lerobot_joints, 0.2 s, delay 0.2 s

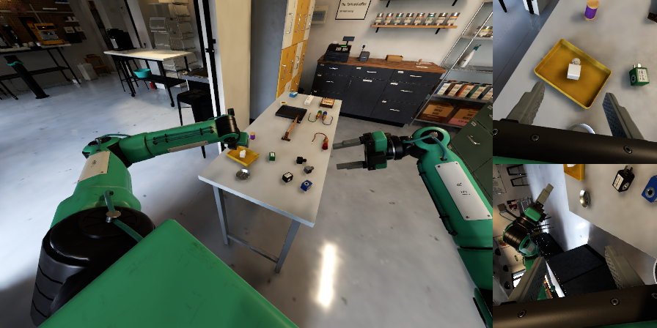R joints 64 14 -44 73 -72 84 32, 648 51 1085, -28 85 -44, 14 -42 -90, 75. L joints 53 71 -53 117 43 -79 -113, 612 452 993, 60 27 -75, 41 -91 0, 75. Torso joints 632. Camera 124 51 1430, 61 44 -66, 59 -81 0
{"right_j1.pos": 64.1, "right_j2.pos": 13.7, "right_j3.pos": -44.0, "right_j4.pos": 72.7, "right_j5.pos": -72.0, "right_j6.pos": 84.0, "right_j7.pos": 31.7, "right_grip.pos": 68, "left_j1.pos": 53.2, "left_j2.pos": 71.0, "left_j3.pos": -53.2, "left_j4.pos": 116.7, "left_j5.pos": 42.7, "left_j6.pos": -79.2, "left_j7.pos": -113.1, "left_grip.pos": 69, "t1.pos": 631.7}

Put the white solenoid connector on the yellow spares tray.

{"done": true}
